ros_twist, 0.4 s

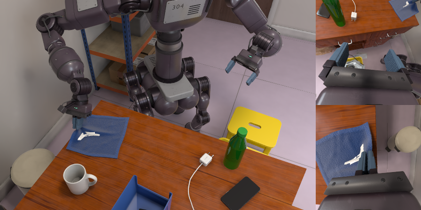R 436 -601 814, 42 -34 -84, -63 -77 -1, 4. L 558 87 980, 31 -75 -58, -92 -40 3, 94. Camera 1264 -556 1760, -63 25 -73, 37 93 0

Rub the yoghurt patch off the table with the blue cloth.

right_twist: {linear: {x: 0.000, y: 0.000, z: 0.000}, angular: {x: 0.00, y: 0.00, z: 0.00}}
right_gripper: {position: 0.000}
left_twist: {linear: {x: 0.000, y: 0.000, z: 0.000}, angular: {x: 0.00, y: 0.00, z: 0.00}}
left_gripper: {position: 0.094}
